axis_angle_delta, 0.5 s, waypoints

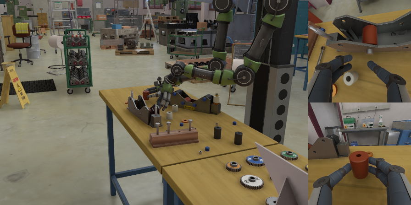R 524 -358 45, 96 14 -24, 15 -99 2, 34, tips 0 -26 144, 12 26 147, -12 25 146. L 555 -62 59, 47 32 -82, 6 -94 -34, 35, tips 0 27 145, 12 -25 147, -12 -25 146. Base. Camera 1155 1409 595, -34 -89 -30, -93 36 0

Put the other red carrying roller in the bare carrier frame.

right position: 2.3 0.9 2.5; rotation: -0.81 -0.04 0.59 21.9; gripper: 2.0; thumb: 0.0 2.0 -0.7; index: 0.0 -1.8 -0.5; middle: 0.0 -1.6 -0.5
left position: -3.0 6.3 3.2; rotation: 0.05 -0.13 -0.99 18.5; gripper: 5.4; thumb: 0.0 0.9 0.0; index: 0.0 -1.0 0.0; middle: 0.0 -1.0 0.0
base: 0.0 0.0 0.0
